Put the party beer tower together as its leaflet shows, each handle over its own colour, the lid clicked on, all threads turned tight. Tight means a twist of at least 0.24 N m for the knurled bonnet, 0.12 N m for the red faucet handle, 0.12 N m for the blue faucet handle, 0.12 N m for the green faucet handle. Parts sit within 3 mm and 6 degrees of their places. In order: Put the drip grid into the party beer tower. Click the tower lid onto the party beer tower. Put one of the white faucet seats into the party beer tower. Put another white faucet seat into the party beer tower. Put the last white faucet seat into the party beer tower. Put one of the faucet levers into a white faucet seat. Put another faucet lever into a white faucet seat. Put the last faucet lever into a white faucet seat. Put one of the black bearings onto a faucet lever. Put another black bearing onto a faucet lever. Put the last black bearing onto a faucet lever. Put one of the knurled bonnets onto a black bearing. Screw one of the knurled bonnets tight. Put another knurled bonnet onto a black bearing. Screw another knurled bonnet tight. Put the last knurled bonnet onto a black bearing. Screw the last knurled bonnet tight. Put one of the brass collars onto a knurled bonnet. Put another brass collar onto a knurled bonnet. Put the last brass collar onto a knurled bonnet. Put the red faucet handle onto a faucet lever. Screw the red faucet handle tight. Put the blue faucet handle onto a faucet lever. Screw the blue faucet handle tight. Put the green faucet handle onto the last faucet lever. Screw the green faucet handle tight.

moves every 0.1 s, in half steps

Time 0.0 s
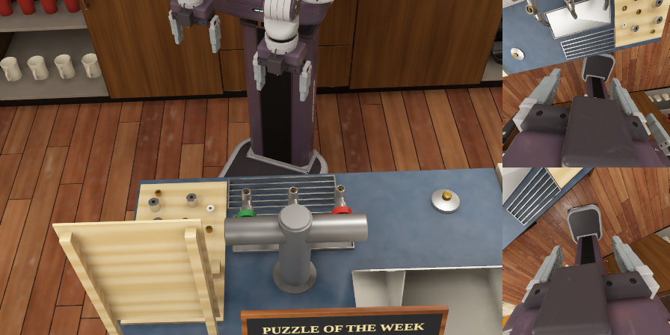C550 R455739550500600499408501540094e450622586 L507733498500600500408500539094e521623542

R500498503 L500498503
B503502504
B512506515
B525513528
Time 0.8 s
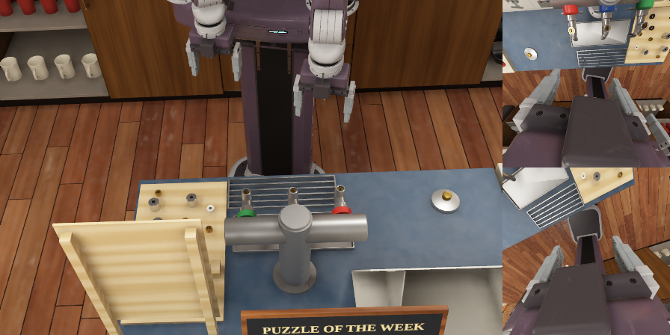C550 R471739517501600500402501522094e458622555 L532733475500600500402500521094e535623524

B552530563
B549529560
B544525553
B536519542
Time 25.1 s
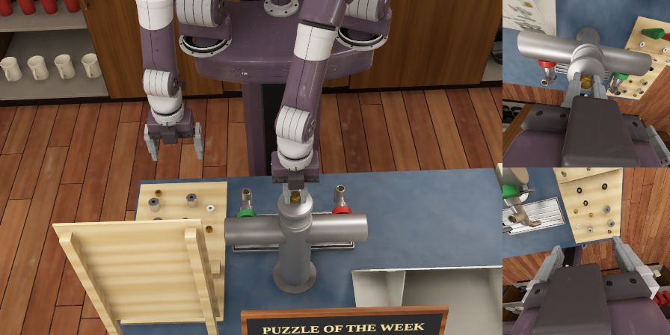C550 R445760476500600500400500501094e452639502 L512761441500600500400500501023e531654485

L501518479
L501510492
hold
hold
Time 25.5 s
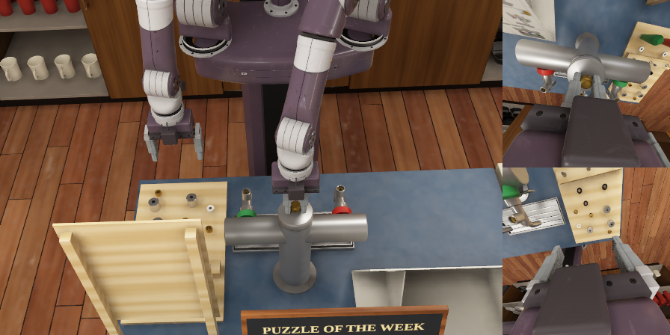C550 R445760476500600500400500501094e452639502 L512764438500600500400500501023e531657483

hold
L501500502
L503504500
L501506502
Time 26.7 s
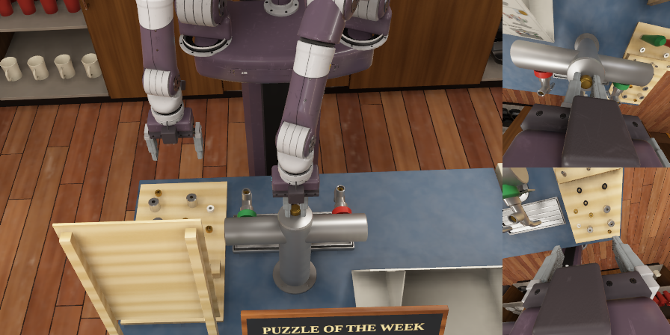C550 R445760476500600500400500501094e452639502 L511768438500600499400500501023e530659482

L502498499500500500500
L503498500
hold
hold
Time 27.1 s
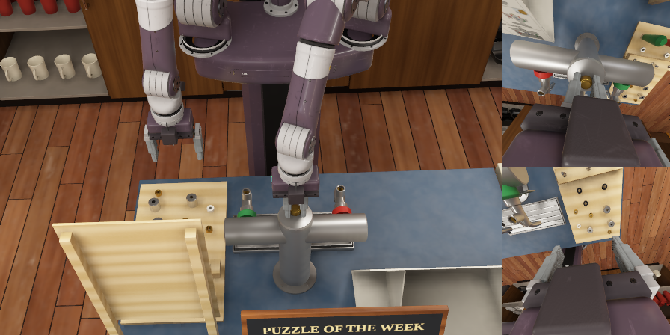C550 R444760476500600500400500501094e452639502 L511768438500600500400500501023e530659482

hold
hold
L501496502500500500500
hold
L501494502
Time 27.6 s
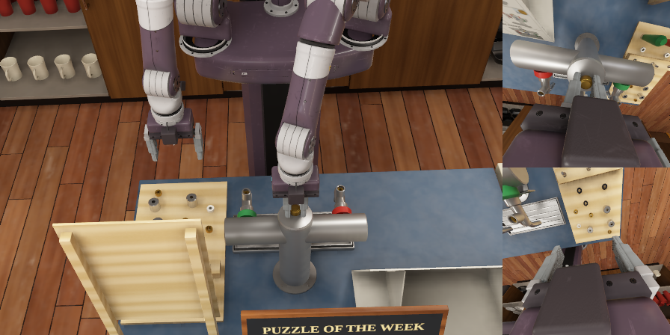C550 R445760476500600500400500501094e452639502 L511768438500600500400500501023e530659482

hold
hold
L503496500500500500521
hold
L502500503
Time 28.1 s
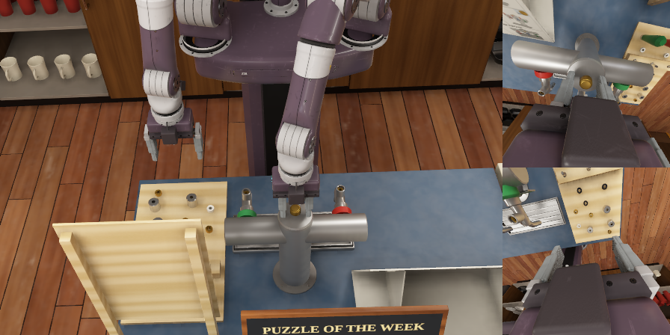C550 R445760476500600500400500501094e452639502 L512768438500600500400500501044e530659482

hold
hold
hold
R506520508500500500460 L502476503
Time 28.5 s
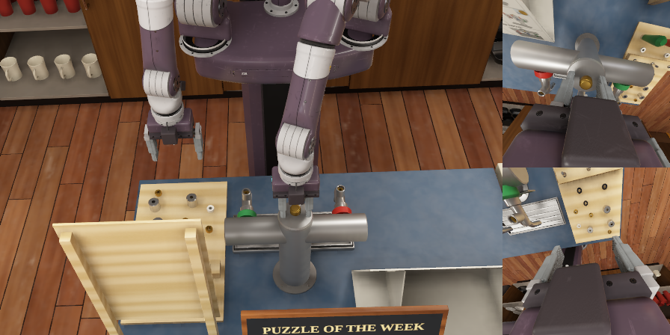C550 R445761476500600500400500501094e452639502 L512767438500600500400500501044e530659482

R511546514500500500460 L508454507
R518570519500500500460 L534450514
R522586521500500500479 L564458526
R523594523 L587474534
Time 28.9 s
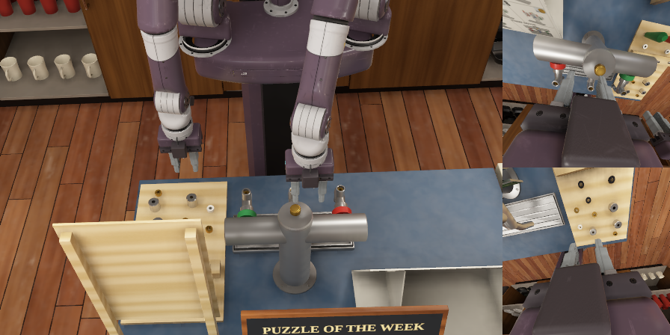C550 R448778480500600501400500501033e451649491 L521758442500600499400500501044e535651487

R521596524 L598490538
R521596524 L602498543
R522596526497500500500 L602498543
R521598524 L600498541
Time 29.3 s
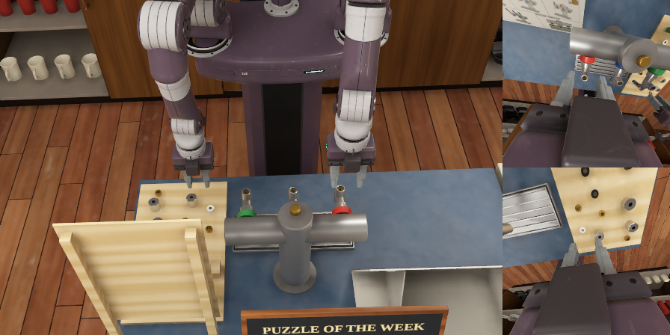C550 R453800484500600501400500501033e452670479 L543757450500600499400500501044e547644491

R520596522 L600500541
R516594521 L600500541
R512588516 L602500543
R509568511 L600498541502500499500
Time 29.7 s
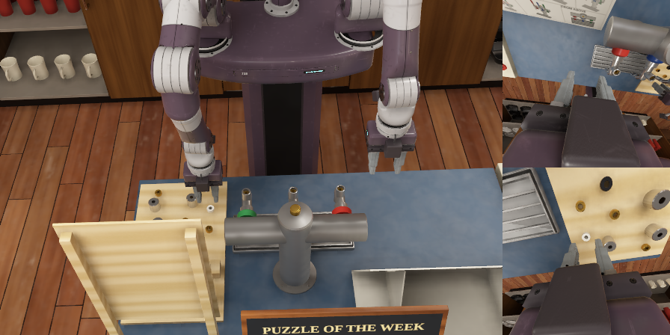C550 R456820488500600501400500501033e454693474 L564757459499600499400499501044e559641495

R505546506 L600498541
R502522503 L596500539
L588500535
L568500528
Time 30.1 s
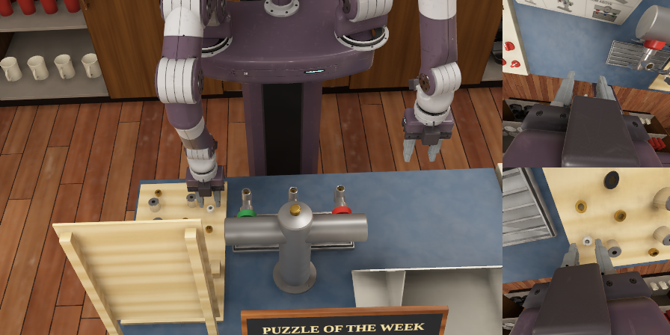C550 R456825488500600500400500501033e455700474 L584757466499600499400499501044e571640499

L546500520
L523498513
L506498505
hold
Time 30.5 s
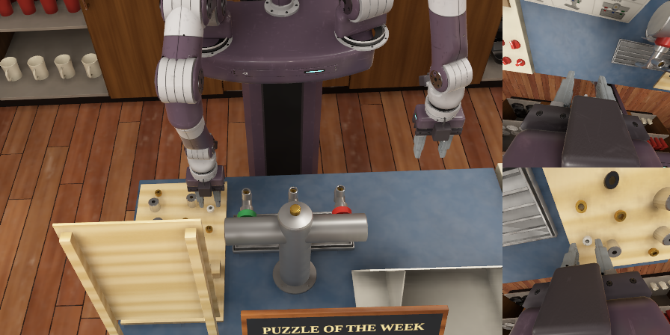C550 R456825488500600500400500501033e455700474 L588757468500600500400500501044e574640501

hold
hold
hold
R498500501
R496500501
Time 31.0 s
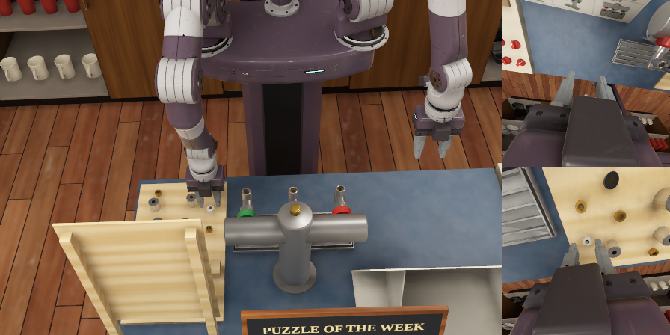C550 R456825488500600500400500501033e455700474 L588757468500600500400500501044e574640501

hold
hold
hold
R500514503
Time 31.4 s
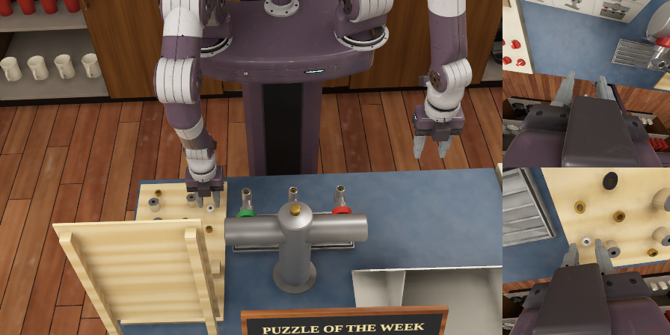C550 R456825488500600500400500501033e454700474 L588757468500600500400500501044e574640501

R498528504
R495530504
R497524502
R500512503 L498500504
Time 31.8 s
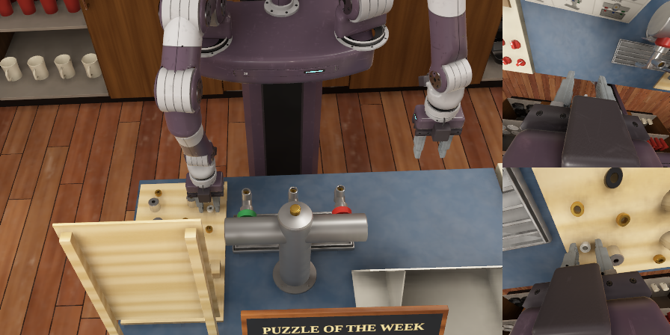C550 R455832488500600500400500501033e453706474 L588757468500600500400500501044e574640501

hold
L500498503
hold
R500500500500500500467
hold
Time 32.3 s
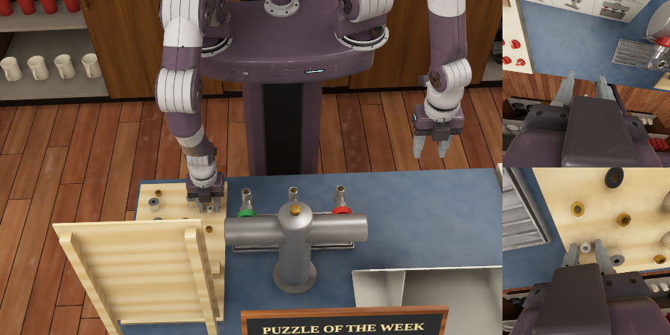C550 R455832488500600500400500501019e454706474 L588757468500600500400500501044e574640501

R500498503
hold
hold
hold
R500478500
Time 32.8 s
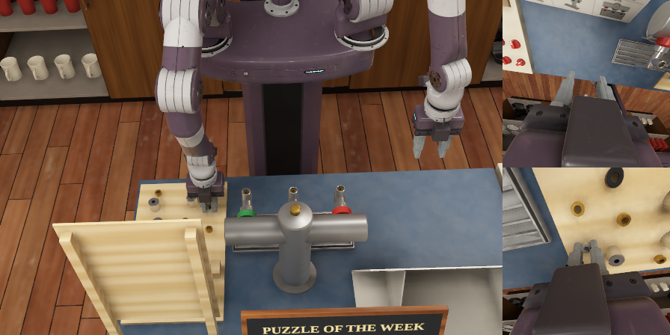C550 R455831488500600500400500501018e454706474 L588757468500600500400500501044e574640501

R504454499
R516434495
R528420491
R542414485
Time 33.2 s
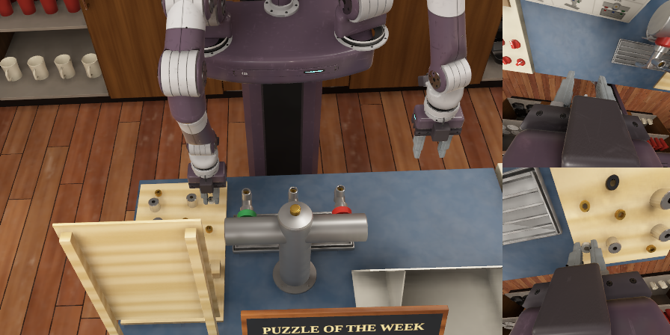C550 R459818487500600499400500501018e458693474 L588757468500600500400500501044e574640501

R552416482
R556420481
R560422479
R561422481
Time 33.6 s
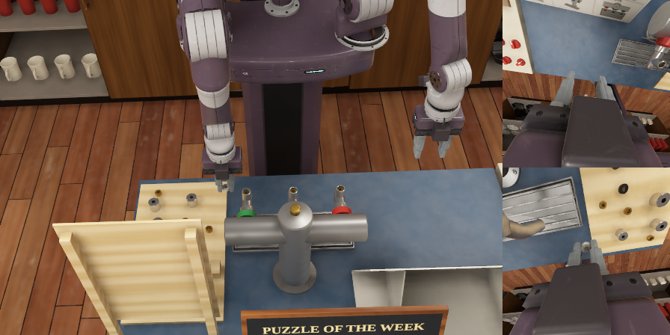C550 R471800483500600499400500501018e472674478 L588757468500600500400500501044e574640501

R562422479
R563424476e547428532 Le498500501
R566428477
R570434476501500502500
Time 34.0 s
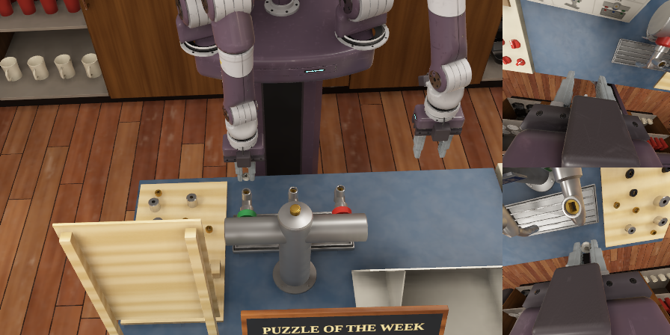C550 R486783478500600500400500501018e483657487 L588757468500600500400500501044e574640501

R574442475
R580448473
R585452469
R589462468
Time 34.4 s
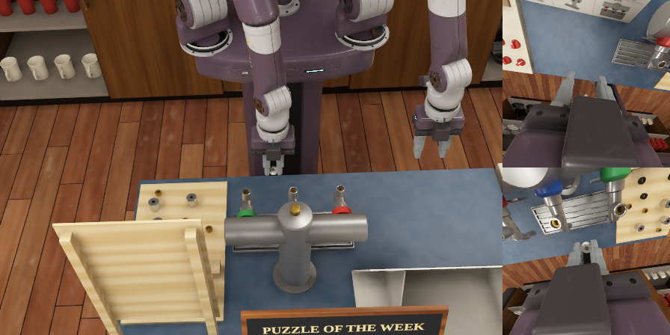C550 R503772471499600500400499501018e491650493 L588757468500600500400500501044e574640501

R594470468
R595474466499500498500
R593478466
R589490468
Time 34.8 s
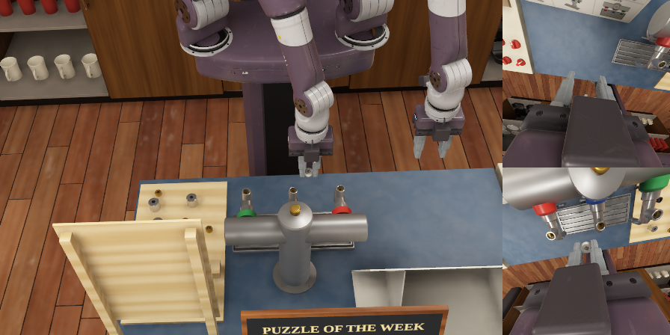C550 R523766464499600500400499501018e500652495 L588757468500600500400500501044e574640501

R583500471
R562506479
R540510486
R521506494
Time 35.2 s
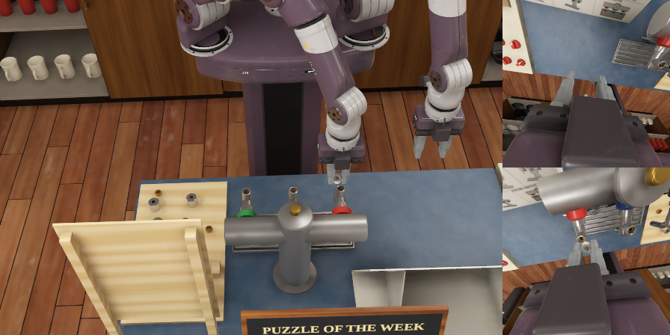C550 R538767459499600500400499501018e507658494 L588757468500600500400500501044e574640501

R507502499
hold
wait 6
R497498502
hold
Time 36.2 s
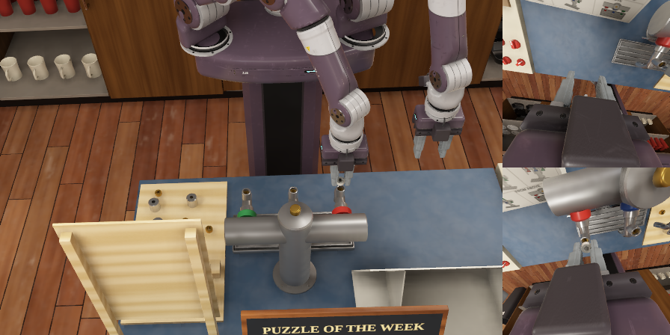C550 R539768459500600500400500501018e507659494 L588757468500600500400500501044e574640501

R497498502
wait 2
R497500502
R498504504
R501508504
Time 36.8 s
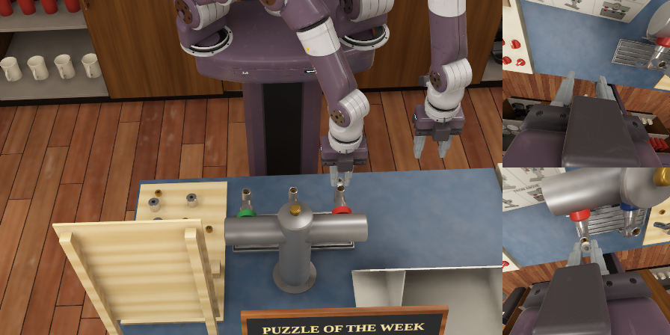C550 R538769459500600500400500501018e507659494 L588757468500600500400500501044e574640501

R501508504
R500508503
R500508503
R498508504
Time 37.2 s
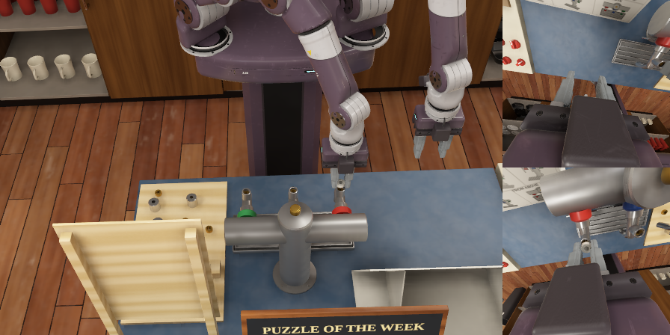C550 R539771459500600500400500501018e508661493 L588757468500600500400500501044e574640501

R498508504
R501508504
R500508503
R500508503
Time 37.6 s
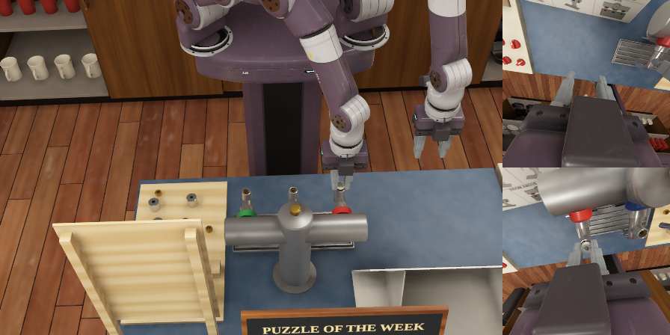C550 R539773460500600500400500501018e509662493 L588757468500600500400500501044e574640501

R498508501
R498508501
R497508502
R497512502
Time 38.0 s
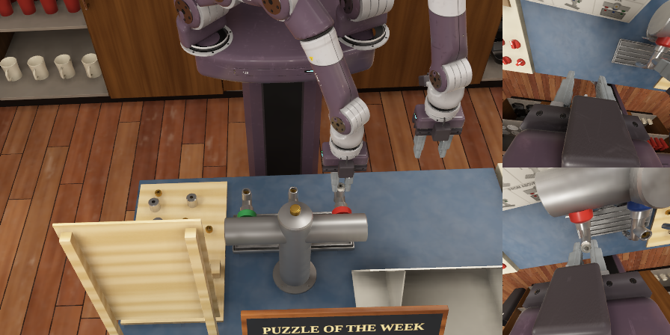C550 R539775460500600500400500501018e509664492 L588757468500600500400500501044e574640501

R496512501
R498498501
hold
hold
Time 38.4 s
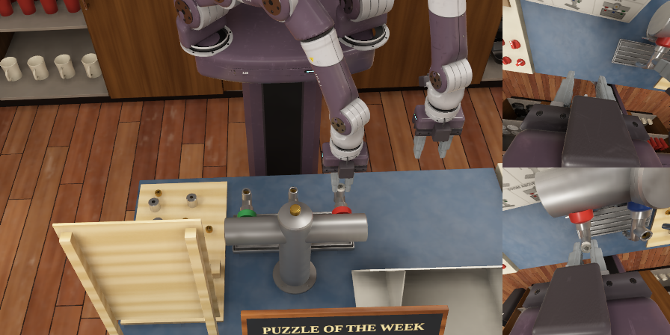C550 R539775460500600500400500501018e509664492 L588758468500600500400500501044e574640501

R497498502
hold
hold
R497498502500500500515
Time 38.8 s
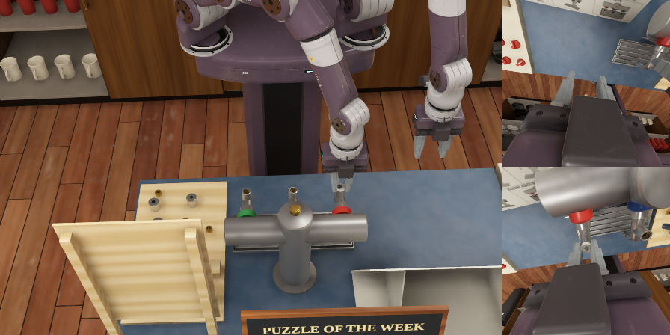C550 R539775460500600500400500501018e509664492 L588757468500600500400500501044e574640501

hold
hold
R498498501
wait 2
R497476502
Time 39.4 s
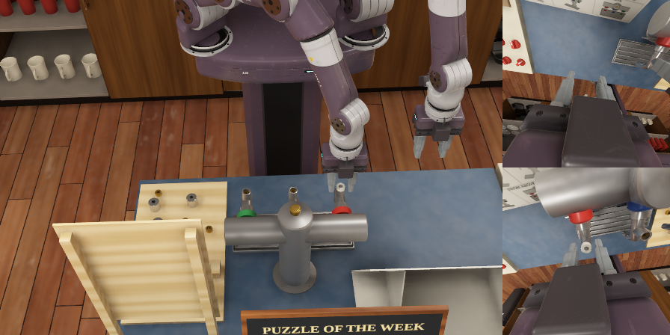C550 R539775460500600500400500501033e509664492 L588757468500600500400500501044e574640501

R491452502
R469436496
R444434493
R419458487
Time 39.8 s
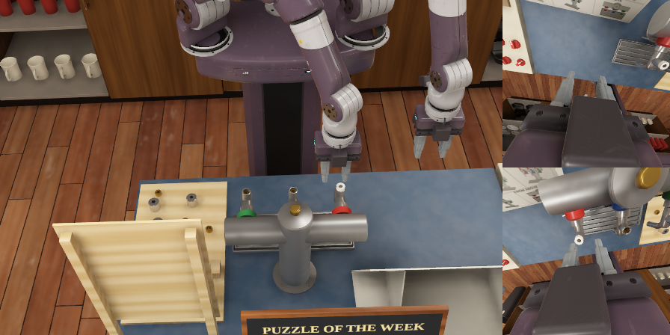C550 R533763459500600500400500501033e503654495 L588757468500600500400500501044e574640501

R401484483
R394496484
R391498484
R391498484
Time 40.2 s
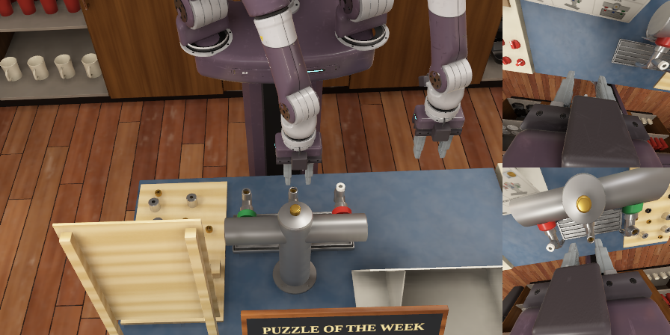C550 R511761455501600500400501501033e490649492 L588757468500600500400500501044e574640501

R389500485
R391500484
R392502482
R394508481
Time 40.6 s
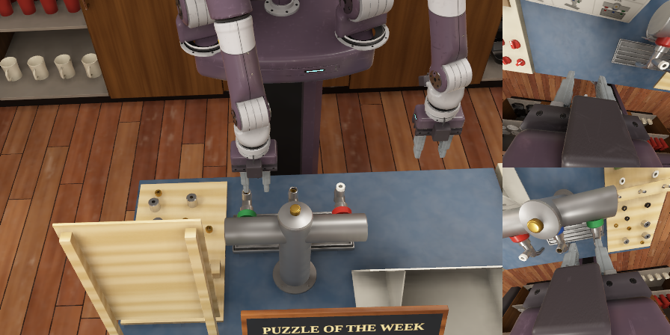C550 R488761450501600500400501501033e477647489 L588757468500600500400500501044e574640501

R394516478
R399530475
R405544470
R420560466
